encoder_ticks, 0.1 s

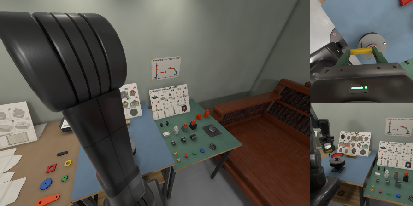R joints -26 11 118 0 51 139, 344 64 205, 0 0 -100, 92 -39 0, 71. Torso joints 482. Base. Camera -87 -29 739, 77 -27 -58, -33 -94 0
1755,2175,3387,2045,2629,3625,71,482,0,0,2048

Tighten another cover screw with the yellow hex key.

1755,2171,3384,2045,2635,3318,61,482,0,0,2048
